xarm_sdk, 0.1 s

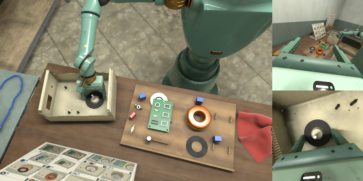R 434 -584 17, 38 3 -93, 9 -100 0, 88. L 403 242 404, 49 -86 -13, -87 -48 -6, 110. Camera 755 -316 892, -39 -8 -92, -9 99 -4
right.set_servo_cartesian([433.9, -584.4, 16.9, -180.0, -22.1, 5.3])
right.set_gripper_position(680)
left.set_servo_cartesian([403.2, 242.1, 403.6, -155.2, -81.7, -85.8])
left.set_gripper_position(850)

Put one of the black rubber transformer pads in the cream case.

right.set_servo_cartesian([434.2, -584.5, 15.4, -180.0, -22.0, 5.3])
right.set_gripper_position(788)
left.set_servo_cartesian([403.3, 242.0, 403.6, -155.2, -81.7, -85.7])
